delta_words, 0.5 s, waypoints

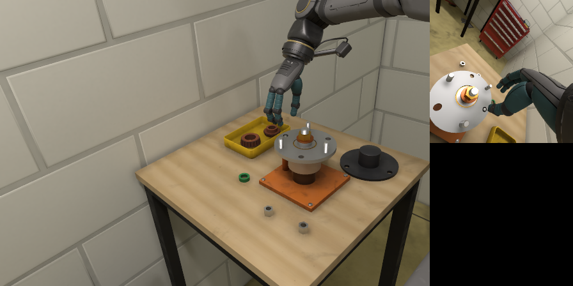R 109 342 652, 0 100 0, -78 0 -62, 36, tips 12 14 105, 20 64 105, 6 63 105. Base. Camera 504, -6 51 86, 99 12 0

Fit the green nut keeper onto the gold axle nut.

R left 59 down 35 away 24 cw 40 close 1t501501499i500500500m500499500 B500500500
